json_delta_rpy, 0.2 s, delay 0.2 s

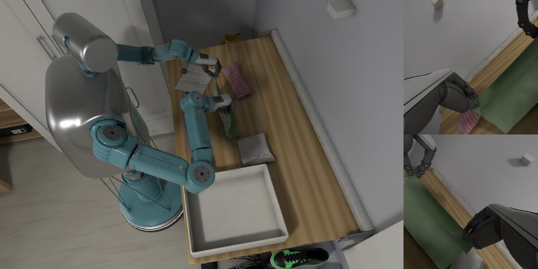R 505 -98 975, 22 6 -97, 97 9 22, 1, tips 17 41 123, 22 57 125, 5 57 125. L 534 124 974, 22 -5 -97, -95 20 -22, 0, tips 16 -38 125, 22 -54 126, 4 -54 127. Base. Camera 270 -777 1915, 9 54 -84, 94 -32 -11

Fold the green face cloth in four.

{"right": {"position": {"x": -10.7, "y": 2.1, "z": -13.6}, "rotation": {"roll": -0.1, "pitch": 1.1, "yaw": -0.1}, "grip": 0.00}, "left": {"position": {"x": -10.5, "y": 1.8, "z": -13.2}, "rotation": {"roll": 0.1, "pitch": 0.8, "yaw": 0.0}}}
